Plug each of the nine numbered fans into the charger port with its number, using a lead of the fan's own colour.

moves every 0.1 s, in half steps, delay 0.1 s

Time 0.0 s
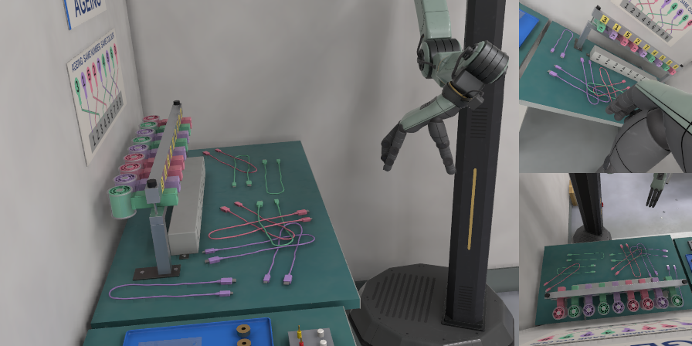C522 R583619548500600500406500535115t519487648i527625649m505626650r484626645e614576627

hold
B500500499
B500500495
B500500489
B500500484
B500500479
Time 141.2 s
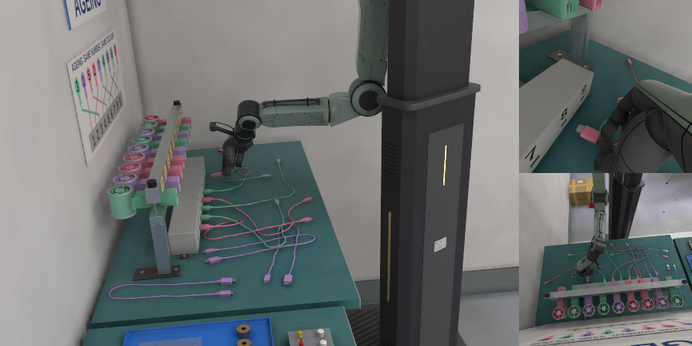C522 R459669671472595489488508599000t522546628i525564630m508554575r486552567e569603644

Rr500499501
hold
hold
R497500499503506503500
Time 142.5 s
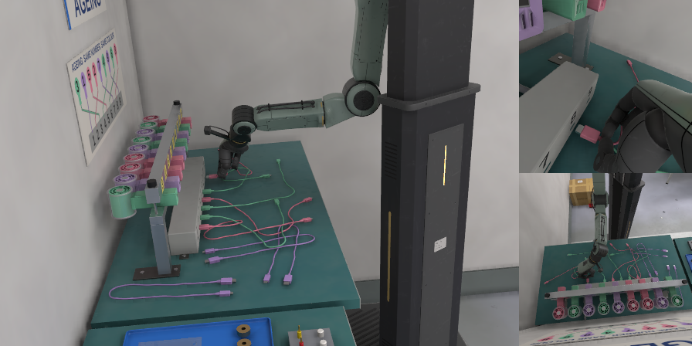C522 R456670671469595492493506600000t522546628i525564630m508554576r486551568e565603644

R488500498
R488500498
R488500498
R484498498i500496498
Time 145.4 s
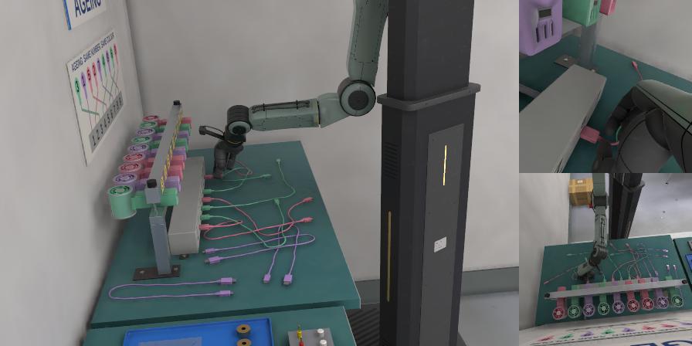C522 R452670671469595492492506600003t522540629i524572631m508552587r487548577e561602644

R500498500m500500503
R504490500
R508482499r500500501
R513472495
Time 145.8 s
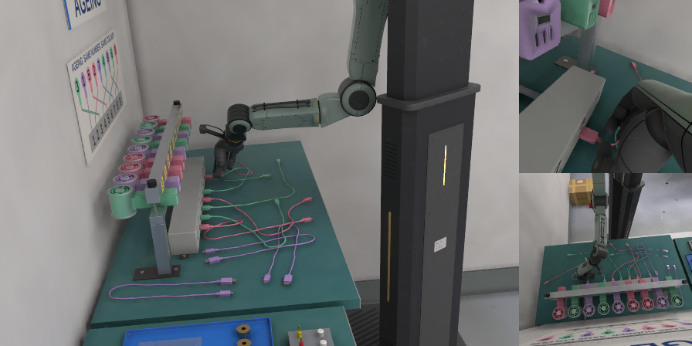C522 R452668671469595492492506600003t522540629i524572631m508552590r487548579e562602644

R516468482
R518474455500498500500
R516484430500496500500
R512490410502494499500
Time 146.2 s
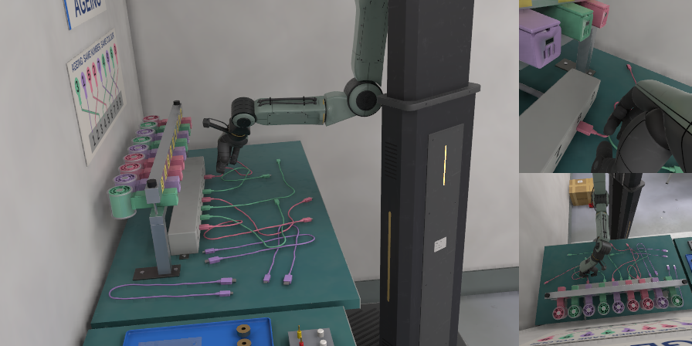C522 R456662664469595492491506599003t522540629i524572631m508552590r487548580e566603643

R509494398502492499500
R508498395500492500500
R508500395500492500500
R508500395499492498500
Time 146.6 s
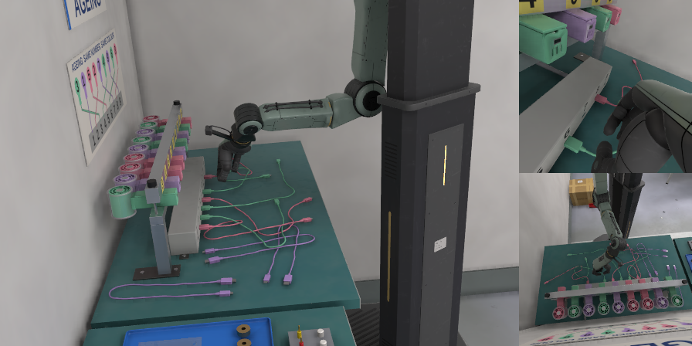C522 R459661642469595492487504599003t522540629i524572631m508552590r487548580e567603642

R507500393499492498500
R506500391500494500500
R507500393500494500500
R507500393499492498500
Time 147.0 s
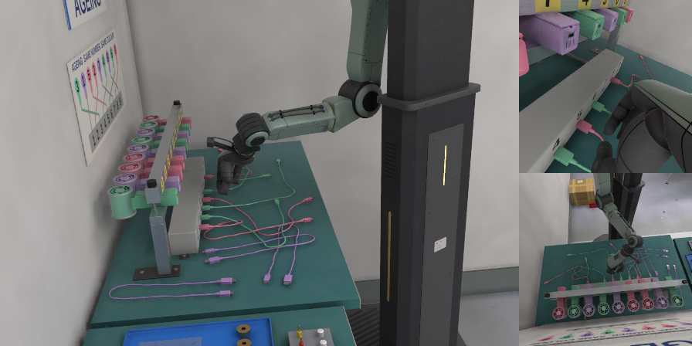C522 R461661619469595492482502598003t522540629i524572631m508552590r487548580e563602638

R507500393499492498500
R507500393499492498500
R507502393499492498500
R506502391500492500500
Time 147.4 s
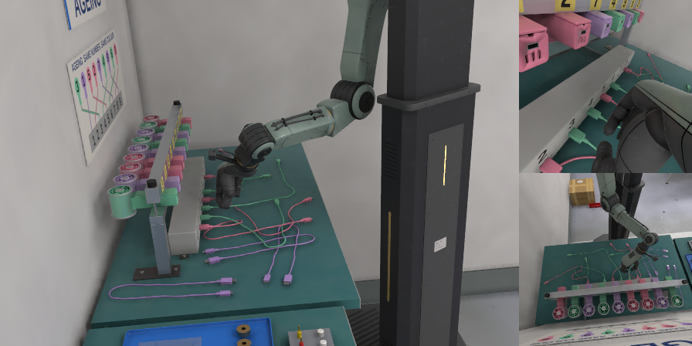C522 R463661595470595491477502597003t522540629i524572631m508552590r487548580e557601629

R507500393502492499500
R508500395501492497500
R509502397499494498500
R506504402500494500500
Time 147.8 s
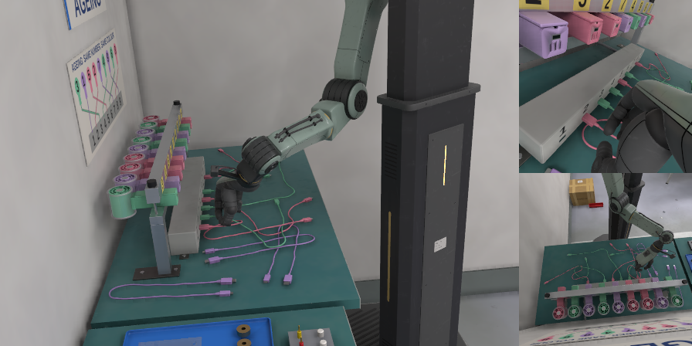C522 R465661572470595491472500596003t522540629i524572631m508552590r487548580e550596616

R506508411500494500500
R506514426
R505518444497498499500
R503524466
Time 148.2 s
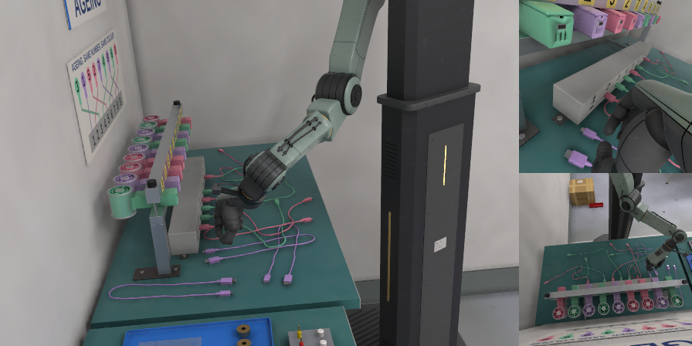C522 R466664554470595491469499595003t522540629i524572631m508552590r487548580e544589601

R501526487
R500518496
hold
hold
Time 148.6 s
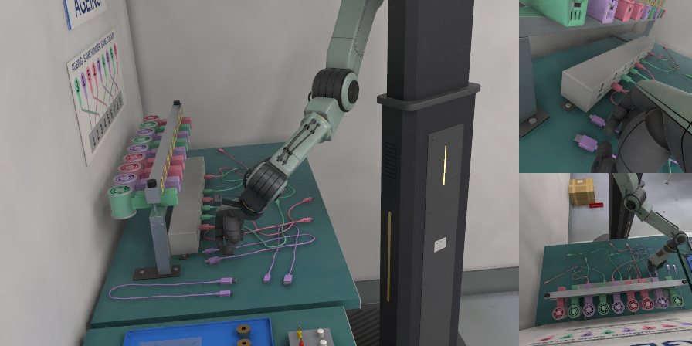C522 R466669551471595490468500595003t522540629i524572631m508552590r487548580e542585595

hold
R500514500
R500528500502498499500
R499528498
R499520498
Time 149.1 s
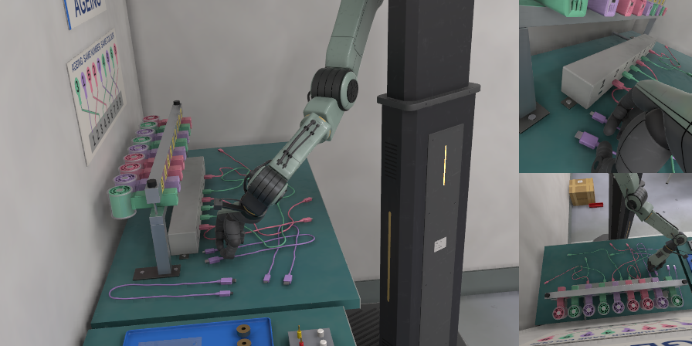C522 R466672551471595490468500595003t522540629i524572631m508552590r487548580e540583593

R500514500
R501510502
R501506502
hold
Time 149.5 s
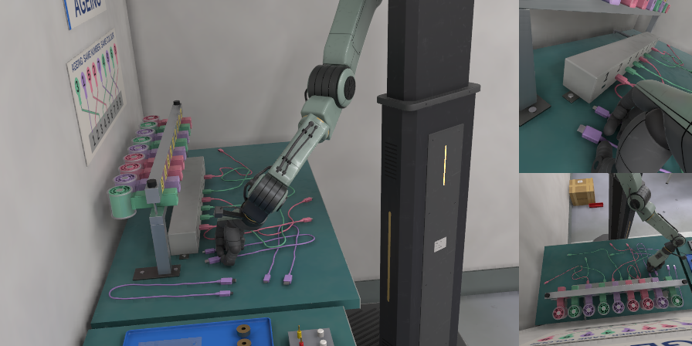C522 R466675550471595491468499595003t523540628i524572631m508552590r487548580e539581591

hold
Rt499503501i500496500
Rt500504501i501495500
Ri501495500
Rt500503500i501495500
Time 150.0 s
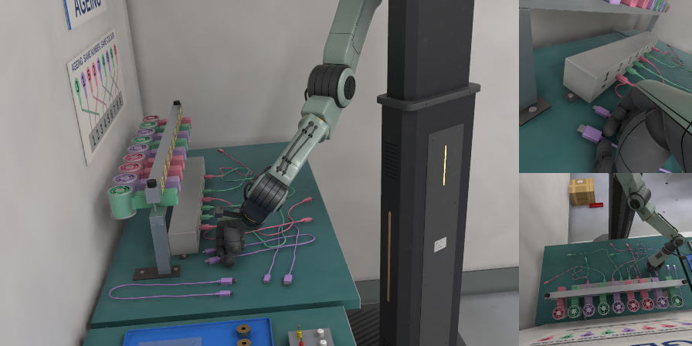C522 R466675550471595490468500595000t523542628i524569631m508552590r487548580e539581591

Rt499503500i500495500
hold
Rt499498501i500499500
Rt500502499i501496498m500500499r500500499
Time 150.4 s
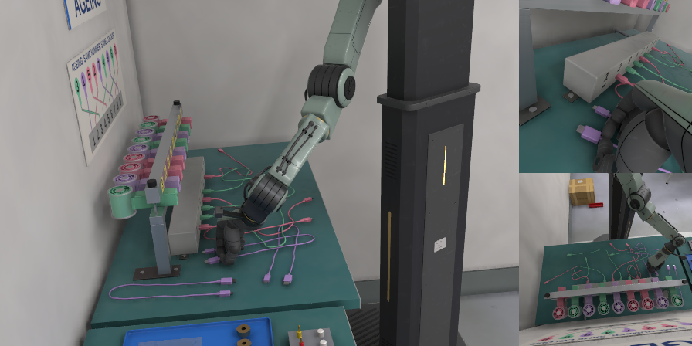C522 R466675550471595490468500595000t523545628i525565631m508552590r487548580e539581591

R501500502t500503499m500500497r500500497
R501494502t500503499m500500496r500500496
R500486500m500500496
R500482500t500504498i500496498m500500496r500500497
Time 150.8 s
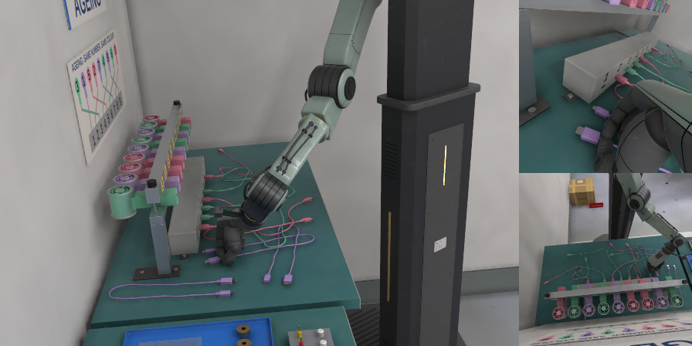C522 R466675550471595490468500595000t522545628i525563631m508552587r487548577e539582591

R500480500m500500496r500500497
R500480500m500500496r500500497
R501484502i501496498m500500496r500501497
Rm500500496r500501497
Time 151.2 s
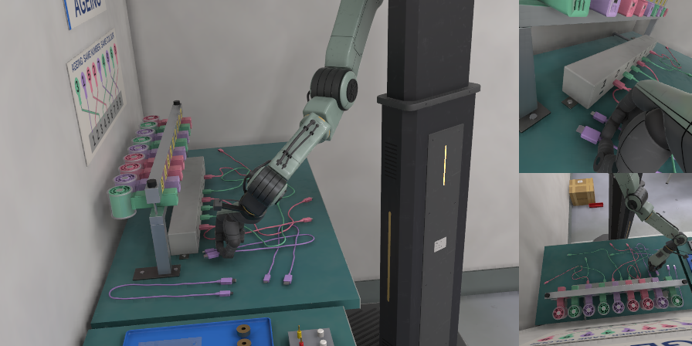C522 R466670550471595490468500595000t522545628i525563631m508552582r487548574e541584594

hold
R499500498m500501498r500501497
hold
hold
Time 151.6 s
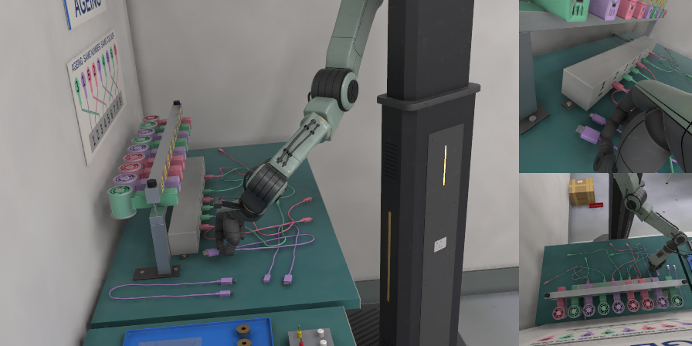C522 R466670551471595490468500595000t522545628i525563631m508553578r487550570e541584594

R503496501
R505480502499498503500
R510462502498496505500
R515448505498494505500m500500499r500501499
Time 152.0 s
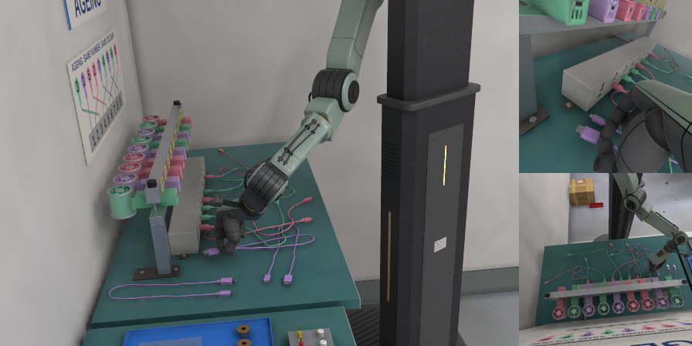C522 R467668550470595490467500594000t522545628i525563631m508553578r487550569e543586596

R517438504497492508500t501505498i501495497m500501499
R517432504495490509500t501506497i501494496
R519428503495488509500t501507497i501493496m500500499
R522426500493486509500t501508496i501492495m500500499
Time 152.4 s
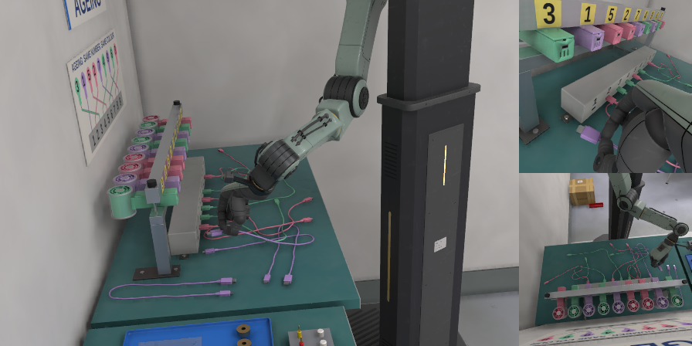C522 R470654551466593485461501592000t522545628i525563631m508554577r486551568e550593605

R522422500489482511500t501509496
R522418501488480514500i502491495
R526422511488480512500r500501499
R531430526487480510500
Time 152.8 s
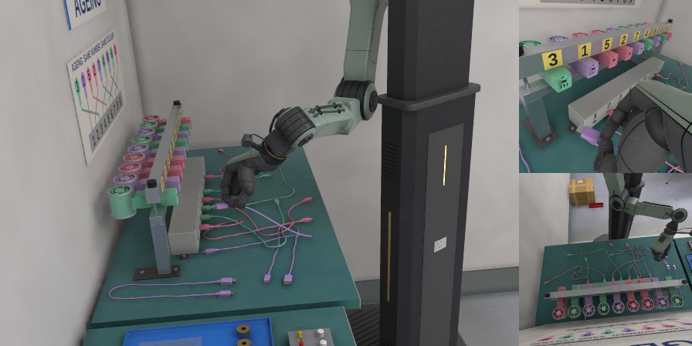C522 R474637551462589474450504586000t522546629i525563631m508554576r486551568e558598615

R531444543490484507500
R527482569496494502500
R521522587501506497500
R517544591507512495500
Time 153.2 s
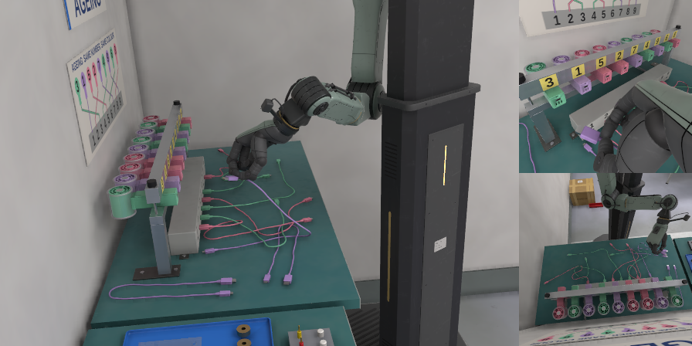C522 R481626560461585464441507580000t522546629i526563631m508554576r486552567e566602629

R509550589508516492500
R506552586509520490500
R504550587511520489500t501507497i501492496
R503548590511522489500t501508496i501492495
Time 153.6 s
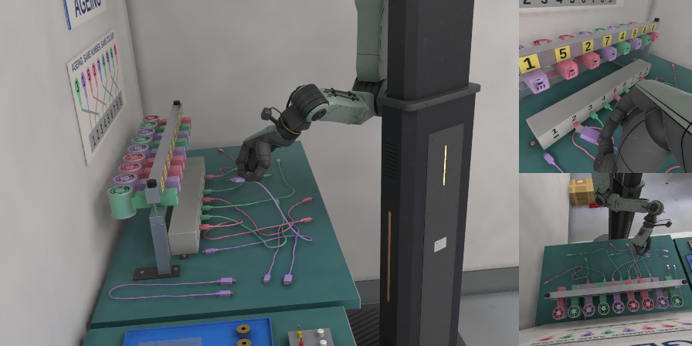C522 R483637580463589472451506587000t522546629i526563631m508554576r486552567e571603640

R503546594510524487500t501509495i501491494
R498540594508526488500t501510495
R495534596508526488500
R492526599506526489500
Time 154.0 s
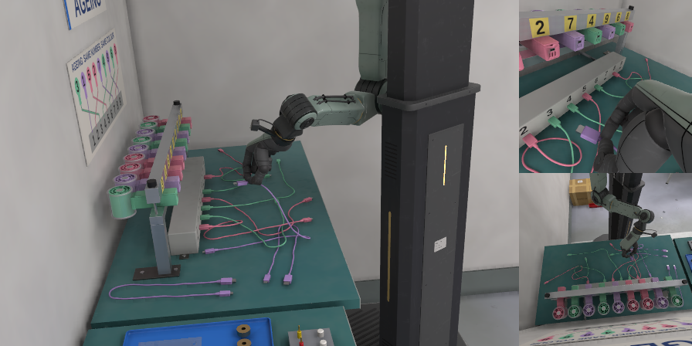C522 R483647601467593484467505594000t522546629i525563631m508554576r486552567e575603645

R490520600504528490500
R489516602503528492500
R486510601504526494500
R486506601501524497500
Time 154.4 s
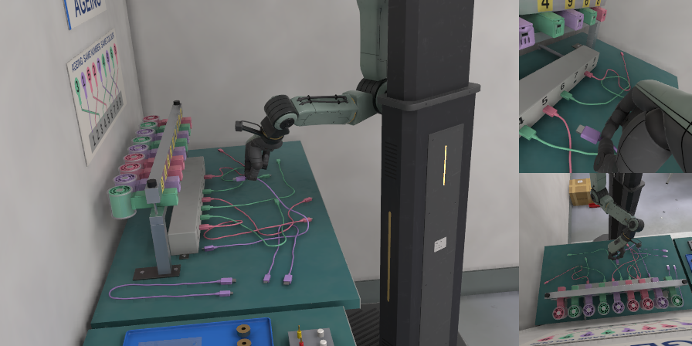C522 R481652623473596492486504599000t522546629i525563631m508554576r486552567e577603645

R486504601500522500500
R487500603502522504500
R486496606502522506500
R490492604500524506500
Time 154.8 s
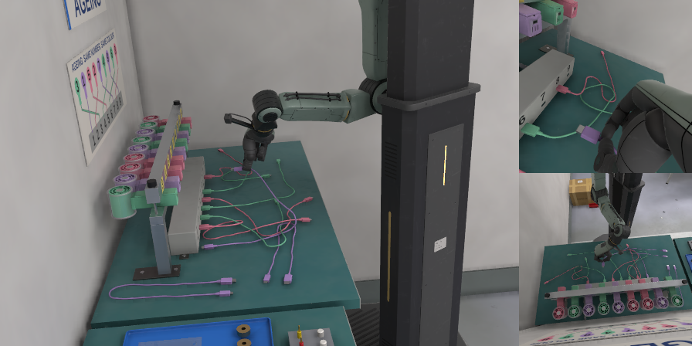C522 R478653646473596496504505600000t522546629i525563631m508554576r486552567e578603645

R491488602502524506500
R493484603504526505500
R498482603506528504500
R503482594507528501500
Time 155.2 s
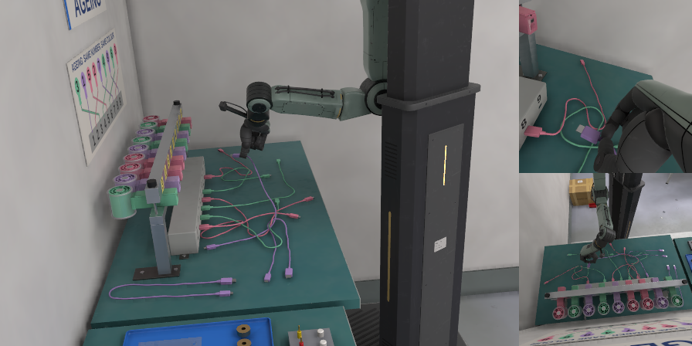C522 R476651669470595501521506598000t522546629i525563631m508554576r486552567e577603644

R503480585506526500500
R502482573506524500500
R504484561506520498500
R504486546504516498500
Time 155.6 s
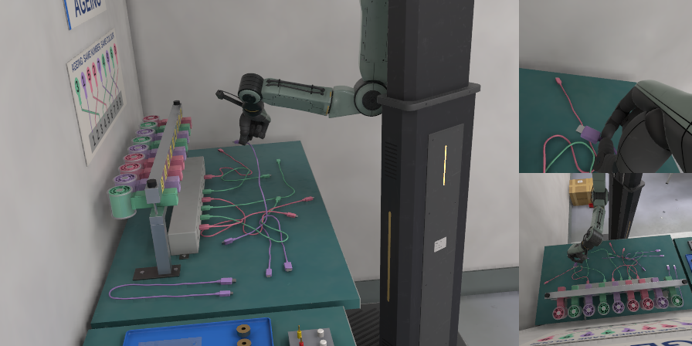C522 R477648688470595509540503592000t522546629i525563631m508554576r486552567e571603644

R502490530504510498500t501508496i502492495
R500496515t501505498i501494497
R500500504502502499500i501495497
R500500500r500499501
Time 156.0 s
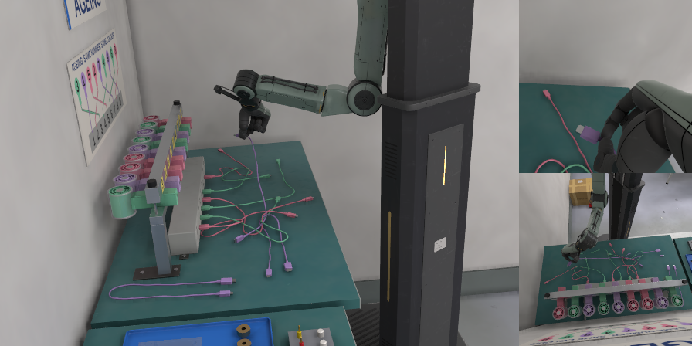C522 R478646695472595513547501588000t522546629i526563631m508554576r486552567e567603645

Rm500500501
hold
hold
R498486516502498504500
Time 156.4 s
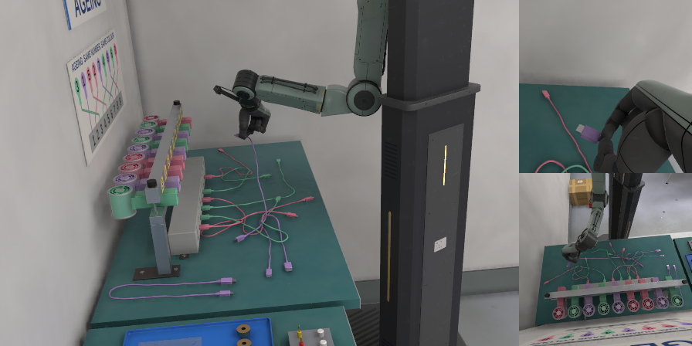C522 R478646695473595514547501588000t522545629i525563631m508554576r486551568e567603645

R496472532500496506500
R496468541500496504500
R496466541502496506500
R496466536503496507500
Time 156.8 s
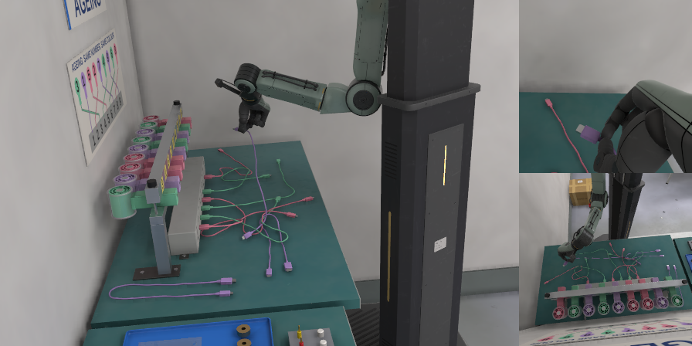C522 R477641701470594513545502589000t522545629i525563631m508554577r486551568e567603645

R495464535503496507500
R495462535503498507500
R494460533505498507500
R496460532506496508500
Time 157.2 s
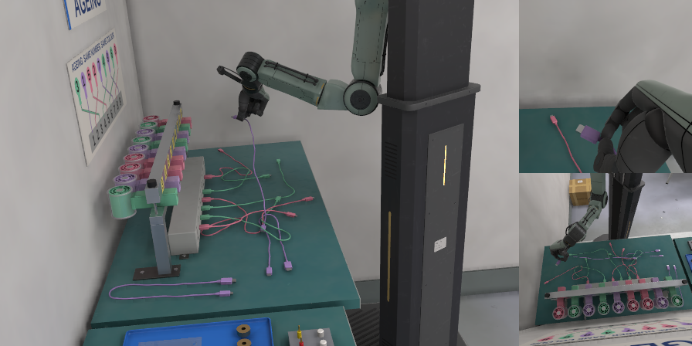C522 R476633709464592514543503590000t522545629i525563631m508554577r486551568e566603646

R498460531507498510500
R497458529507498510500
R496460528506498508500
R497474519
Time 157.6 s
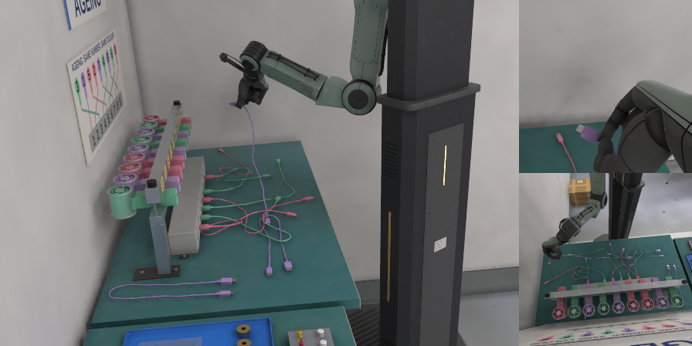C522 R475624716458589517540502591000t522545629i525563631m508554577r486551568e565603647

R499492507501500502500
R500500500501500502500
hold
hold
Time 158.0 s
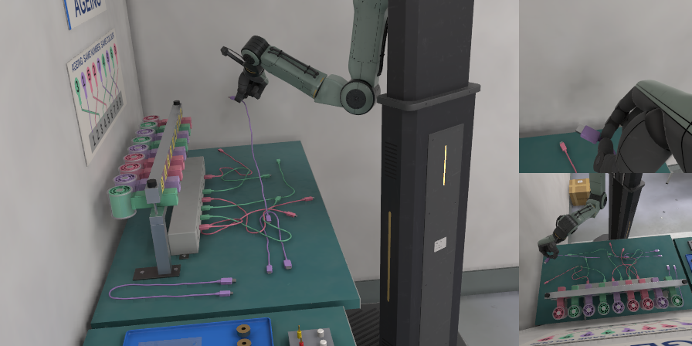C522 R474621718455588518540502592000t522545629i525563631m508554577r486551568e565603647

hold
hold
hold
R499482507503500503500
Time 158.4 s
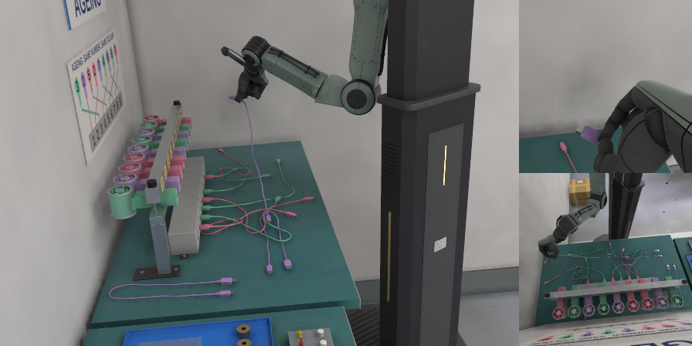C522 R474621718455588518540502592000t522545629i525563631m508554577r486551568e565603647

R497464514505500507500
R497458519505498507500
R497460519507498506500
R497460519508500508500
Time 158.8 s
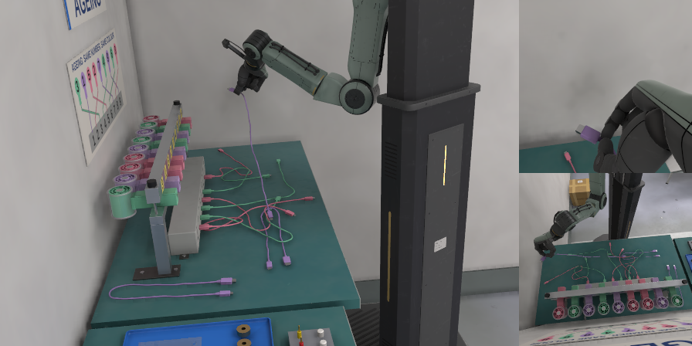C522 R473613721452585520539500592000t522545629i525563631m508554577r486551568e564603648

R495458519506500508500
R495458519506500508500
R496460521506500508500
R499460522503500507500
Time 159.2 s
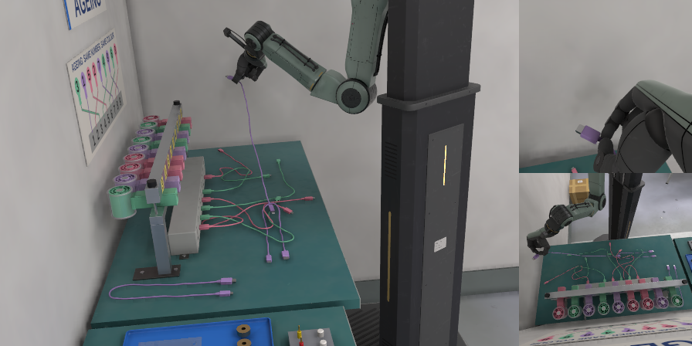C522 R472604726446581524539498592000t522545629i525563631m508554577r486551568e562602649

R497460523503500507500
R497460523506502508500
R498464520503502507500
R498478512502500504500
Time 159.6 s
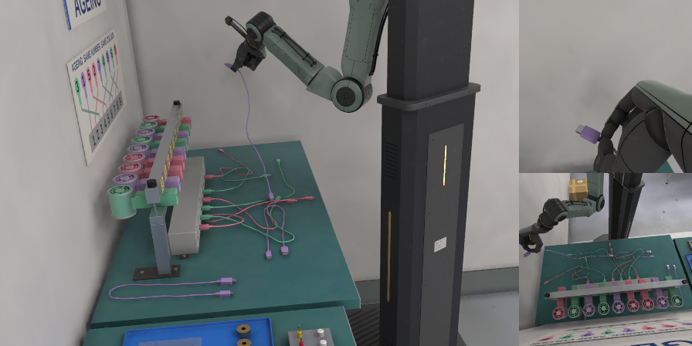C522 R471595731442577527540498592000t522545629i525563631m508554577r486551568e559602651

hold
hold
R500500500
hold
